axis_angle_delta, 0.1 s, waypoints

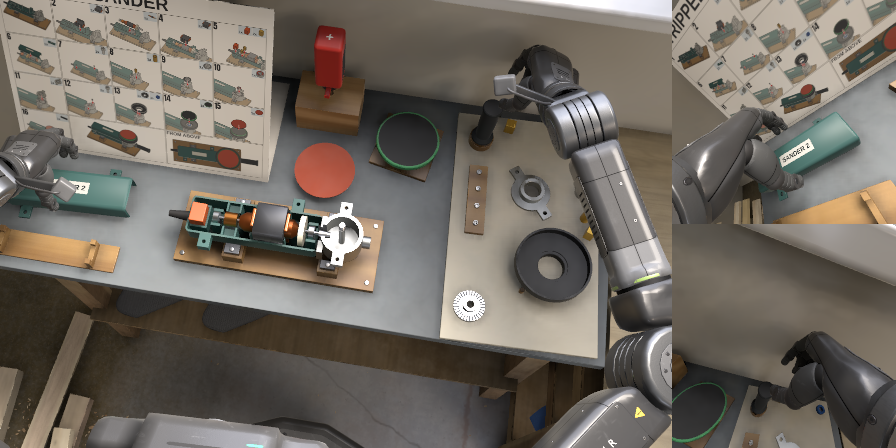R 702 -257 172, 20 33 -92, 98 -15 16, 22, tips 15 21 124, 15 73 125, 6 43 74, -10 40 66, -21 39 60. L 491 410 63, -1 0 -100, -100 -4 1, 76, tips 15 -1 125, 24 -92 126, 7 -92 126, -10 -40 66, -21 -39 59. Base. Camera 72 -94 1143, 36 5 -93, 16 -99 0

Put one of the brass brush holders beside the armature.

right position: 1.9 -2.9 -5.5; rotation: 0.55 0.61 0.56 1.4; gripper: 2.1; thumb: 0.0 0.0 0.0; index: 0.0 -0.2 0.0; middle: 0.0 0.0 0.0; ring: 0.0 0.0 -0.1; little: 0.0 0.1 0.0
left position: 0.0 0.1 -0.1; gripper: 7.6; thumb: 0.0 0.0 0.0; index: 0.0 0.0 0.0; middle: 0.0 0.0 0.0; ring: 0.0 0.0 -0.1; little: 0.0 0.0 0.0
base: 0.0 0.0 0.0
